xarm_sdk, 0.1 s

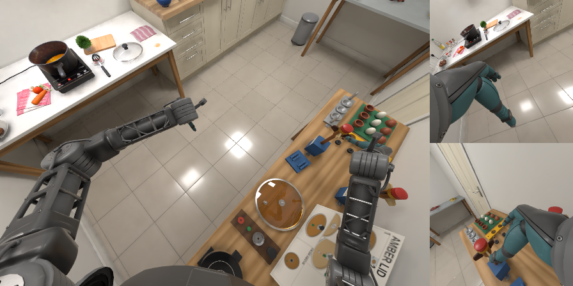R 543 -526 326, 76 -7 -65, -9 -100 0, 54, tips 15 0 125, 15 94 126, 6 43 74, -10 40 66. L 552 207 257, 3 -13 -99, -52 -85 10, 96, tips 15 12 123, 21 -106 124, 4 -106 125, -13 -107 122. Base. Camera 218 10 853, 39 6 -92, 16 -99 0
right.set_servo_cartesian([542.8, -525.8, 326.0, -179.6, -49.4, -5.6])
right.set_gripper_position(480)
right.move_thumb(14.7, -0.4, 124.6)
right.move_index(14.8, 94.3, 125.5)
right.move_middle(5.9, 43.4, 74.1)
right.move_ring(-9.8, 40.2, 65.7)
left.set_servo_cartesian([551.8, 206.7, 257.1, 174.4, -5.7, -31.0])
left.set_gripper_position(850)
left.move_thumb(15.0, 12.0, 123.1)
left.move_index(21.1, -105.6, 124.2)
left.move_middle(4.0, -106.2, 125.3)
left.move_ring(-12.6, -106.9, 121.5)
base.move(0.0, 0.0, 0.0)

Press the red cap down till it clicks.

finish()
